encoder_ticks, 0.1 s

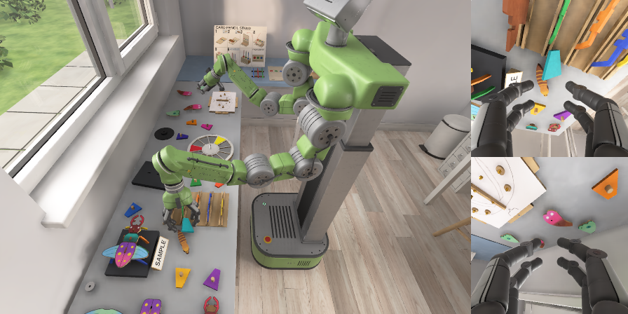R joints 27 -25 88 64 139 106 65, 531 -460 159, 50 -40 -77, 61 79 0, 24, tips 18 -20 146, 18 20 147, -18 20 147, -18 -20 147. L joints 12 6 69 41 90 162 106, 528 364 85, -9 26 -96, -95 -32 0, 50, tips 18 33 147, 18 -33 146, -18 -33 147, -18 33 147. Torso joints 570. Base. Camera 355 803 840, -1 -72 -70, -100 0 2
2353,1761,3047,2778,3633,3251,2791,24,18,-20,146,18,20,147,-18,20,147,-18,-20,147,2186,2121,2835,2516,3069,3889,3253,50,18,33,147,18,-33,146,-18,-33,147,-18,33,147,570,0,0,2048

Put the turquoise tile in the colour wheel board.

2353,1763,3049,2777,3631,3254,2789,24,18,-20,147,18,20,147,-18,20,147,-18,-20,147,2198,2100,2825,2520,3159,3794,3337,50,18,33,147,18,-33,146,-18,-33,147,-18,33,146,568,0,0,2048
